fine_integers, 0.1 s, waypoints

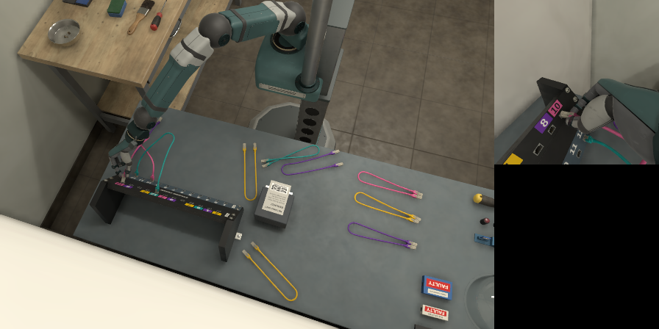R 473 678 979, -21 66 -72, 98 16 -14, 1, tips 15 36 124, 16 58 125, 6 45 62. Base. Camera -132 929 2090, 16 -34 -93, -95 -31 -5
47259,67785,97873,-16292,-18138,-4920,78,1532,3552,12418,1610,5777,12538,644,4483,6248,0,0,0

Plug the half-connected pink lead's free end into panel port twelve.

47204,67915,97720,-16322,-18164,-4981,25,1931,5552,11668,1900,3979,11893,619,4487,6309,1,0,3
